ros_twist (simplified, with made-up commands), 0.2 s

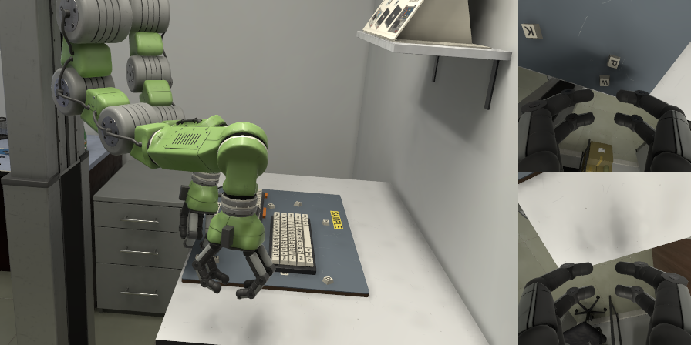R 407 -476 95, -2 -5 -100, 96 -28 0, 28, tips 18 -22 131, 18 22 131, -18 22 131, -18 -22 131. L 294 -212 51, -15 -5 -99, 33 -94 0, 28, tips 18 22 131, 18 -22 130, -18 -22 130, -18 22 131. Base. Camera 459 -1273 575, -2 95 -31, 100 5 7

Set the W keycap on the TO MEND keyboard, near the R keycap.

right_twist: {linear: {x: 0.000, y: 0.003, z: 0.001}, angular: {x: 0.00, y: 0.00, z: 0.00}}
right_gripper: {position: 0.027}
right_thumb: {thumb_x: 0.000, thumb_y: 0.000, thumb_z: 0.000}
right_index: {index_x: 0.000, index_y: 0.000, index_z: 0.000}
right_middle: {middle_x: 0.000, middle_y: 0.000, middle_z: 0.000}
right_ring: {ring_x: 0.000, ring_y: 0.000, ring_z: 0.000}
left_twist: {linear: {x: 0.001, y: -0.002, z: -0.073}, angular: {x: 0.00, y: 0.00, z: 0.00}}
left_gripper: {position: 0.028}
left_thumb: {thumb_x: 0.000, thumb_y: 0.000, thumb_z: 0.000}
left_index: {index_x: 0.000, index_y: 0.000, index_z: 0.000}
left_middle: {middle_x: 0.000, middle_y: 0.000, middle_z: 0.000}
left_ring: {ring_x: 0.000, ring_y: 0.000, ring_z: 0.000}
cmd_vel: {linear: {x: 0.000, y: 0.000}, angular: {z: 0.00}}
